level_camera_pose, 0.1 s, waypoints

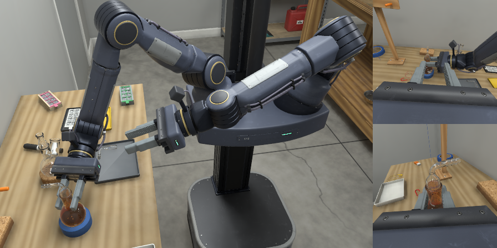R -303 656 507, -8 28 -96, -100 0 8, 26. L -135 508 569, -94 31 -11, -12 0 99, 40. Camera 755, -1 63 78, 100 2 0
R424664377492528404400500508026 L466627392406531489488500599040

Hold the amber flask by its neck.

R424664377492529404400500508056
